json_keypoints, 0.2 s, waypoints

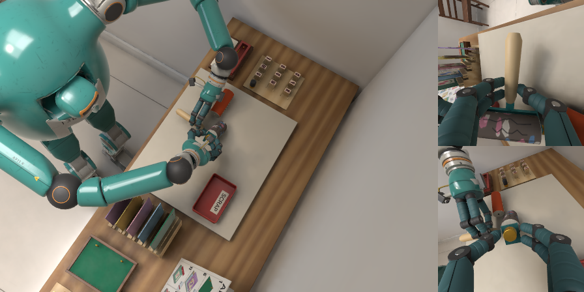R 467 223 134, -17 71 -68, 98 5 -19, 32, tips 0 -25 145, 12 23 147, -12 24 146. L 387 257 76, 19 -71 -67, -14 66 -74, 15, tips 0 17 145, 12 -16 146, -12 -16 146. Base. Camera 740 -150 1412, -17 28 -94, 72 69 7
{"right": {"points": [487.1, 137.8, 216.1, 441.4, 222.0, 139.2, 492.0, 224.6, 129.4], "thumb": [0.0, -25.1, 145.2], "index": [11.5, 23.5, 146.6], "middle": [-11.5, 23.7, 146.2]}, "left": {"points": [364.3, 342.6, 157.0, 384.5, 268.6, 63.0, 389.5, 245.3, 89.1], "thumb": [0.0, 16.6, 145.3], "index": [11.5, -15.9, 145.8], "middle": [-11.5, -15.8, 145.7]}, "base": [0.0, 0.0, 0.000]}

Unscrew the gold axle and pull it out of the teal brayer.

{"right": {"points": [486.7, 137.3, 216.6, 445.6, 230.5, 148.2, 487.9, 216.2, 122.6], "thumb": [0.0, -24.4, 144.5], "index": [11.5, 23.1, 146.0], "middle": [-11.5, 23.3, 146.2]}, "left": {"points": [364.2, 342.7, 157.4, 385.5, 263.7, 69.1, 388.5, 250.3, 84.0], "thumb": [0.0, -10.4, 131.4], "index": [11.5, 7.2, 134.3], "middle": [-11.5, 7.5, 134.5]}}
